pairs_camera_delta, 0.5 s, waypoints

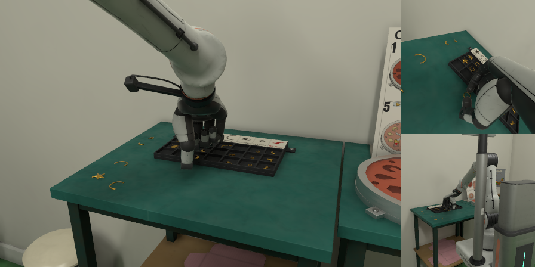R -28 69 776, -3 94 34, 7 -34 94, 3, tips 24 48 155, 25 84 157, 9 62 99, -14 58 88, -30 57 80. Base. Camera 1198, -2 -94 -34

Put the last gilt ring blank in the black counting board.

position x=-22 y=-23 z=+66 rotation rx=+0.6 ry=-0.4 rz=+0.5 grip=-2 thumb thumb_x=+0 thumb_y=+2 thumb_z=+0 index index_x=+0 index_y=-2 index_z=-1 middle middle_x=+0 middle_y=+0 middle_z=+1 ring ring_x=+0 ring_y=-1 ring_z=+0 little little_x=+0 little_y=+0 little_z=+0 | base forward=+0 left=+0 turn_left=+0.0
